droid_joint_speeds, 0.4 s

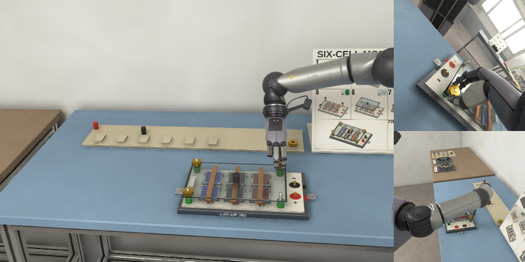R joints 95 33 63 61 142 85 69, 509 -136 59, -4 -1 -100, -62 78 2, 19, tips 13 23 104, 21 55 105, 5 54 105, -8 36 47. Torso joints 794. Base. Camera -166 706 694, 68 -58 -45, -66 -75 -5

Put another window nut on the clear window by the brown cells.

[0.30, 0.54, -0.26, 0.89, -0.24, -1.25, 1.46, 0.95, 0.000, 0.000, 0.000, 0.000, 0.000, 0.000, 0.000, 0.000, 0.000, 0.000, 0.000, 0.000, 0.001, 0.000, 0.000, 0.000]
